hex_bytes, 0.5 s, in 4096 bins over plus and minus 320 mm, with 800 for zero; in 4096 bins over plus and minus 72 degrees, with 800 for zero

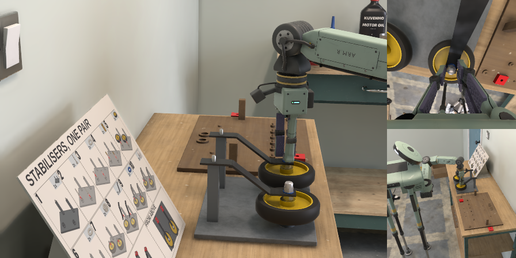R 206 446 1259, 0 100 0, -10 0 99, 24. Base. Camera 551, 0 30 95, 100 0 0

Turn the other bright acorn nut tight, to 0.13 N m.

800800800805800196CC0800800800
